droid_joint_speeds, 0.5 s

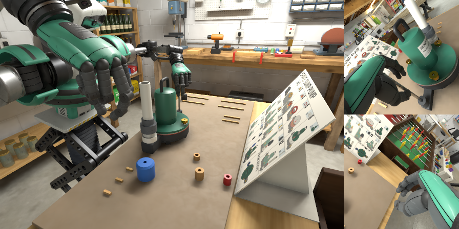R joints 101 68 -52 97 80 -93 20, 538 -355 1126, 1 0 -100, 100 8 1, 16, tips 15 32 124, 24 63 125, 6 62 125, -10 40 66, -22 39 59. L joints 72 87 -57 131 104 -42 -17, 441 169 967, 17 -23 -96, -55 79 -29, 34, tips 15 -22 124, 24 -70 125, 7 -71 125, -10 -40 66, -21 -39 59. Torso joints 191. Base. Camera 757 -577 1254, -38 81 -43, 91 42 -3

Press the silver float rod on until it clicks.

[0.01, -0.01, 0.00, 0.00, 0.00, -0.01, 0.01, 0.83, 0.000, 0.000, 0.000, 0.000, 0.000, 0.000, 0.000, 0.000, 0.000, 0.000, 0.000, 0.000, 0.000, 0.000, 0.000, -0.04, 0.01, -0.02, 0.00, -0.01, 0.05, -0.03, 0.69, -0.003, -0.003, 0.001, 0.000, 0.000, 0.000, 0.000, 0.000, 0.000, 0.000, 0.000, 0.000, 0.000, 0.000, 0.000, -0.001, 0.000, 0.000, -0.002]
